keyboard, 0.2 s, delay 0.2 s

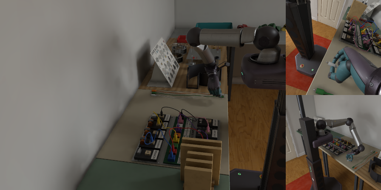R 442 834 1539, 33 94 -6, -29 4 -96, 5, tips 17 28 106, 19 52 108, 7 45 66, -10 41 59, -21 41 53. Base. Camera 885, -3 46 89, 100 6 0

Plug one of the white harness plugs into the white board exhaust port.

> a18 r15 s55 i6 e11 l6 x5 thumb 0 2 0 index 1 -2 -1 middle 0 0 -2 ring 0 1 -1 little -1 1 -1
